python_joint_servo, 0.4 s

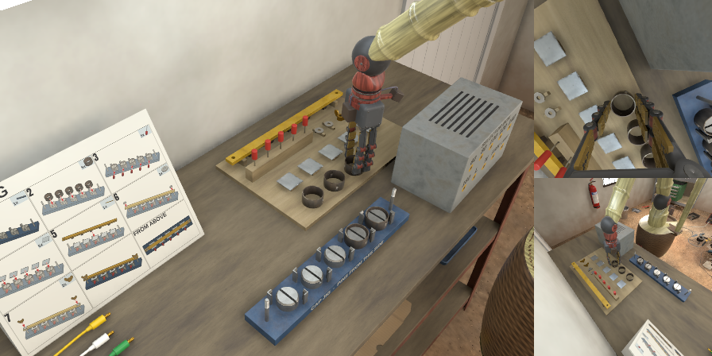R joints -15 15 32 90 0 41 -61, 578 151 899, 1 1 -100, -97 25 -1, 48. Torso joints 190. Base. Camera -99 910 1740, 60 -44 -67, -59 -81 0
arm.servo_j([-0.264, 0.269, 0.557, 1.579, 0.007, 0.722, -1.057])
arm.gripper.move(0.048)
torso.move(0.190)
base.move(0.000, 0.000, 0.000)

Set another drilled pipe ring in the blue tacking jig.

arm.servo_j([-0.281, 0.220, 0.530, 1.595, 0.005, 0.782, -1.012])
arm.gripper.move(0.044)
